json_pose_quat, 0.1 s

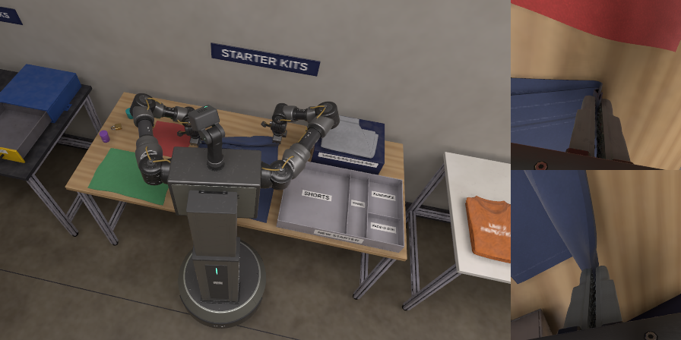R 535 -290 130, 36 -7 -93, 92 -16 37, 3. L 558 154 51, 37 -6 -93, 91 -16 37, 4. Base. Camera -802 -118 1681, 58 -3 -81, 2 -100 5
{"right": {"position": [0.535, -0.290, 0.130], "rotation": [0.145, 0.752, 0.632, 0.120], "gripper": 0.003}, "left": {"position": [0.558, 0.154, 0.051], "rotation": [0.146, 0.752, 0.631, 0.122], "gripper": 0.004}, "base": [0.000, 0.000, 0.000]}

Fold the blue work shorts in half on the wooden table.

{"right": {"position": [0.535, -0.290, 0.143], "rotation": [0.146, 0.752, 0.632, 0.120], "gripper": 0.000}, "left": {"position": [0.558, 0.154, 0.064], "rotation": [0.146, 0.752, 0.631, 0.123]}}
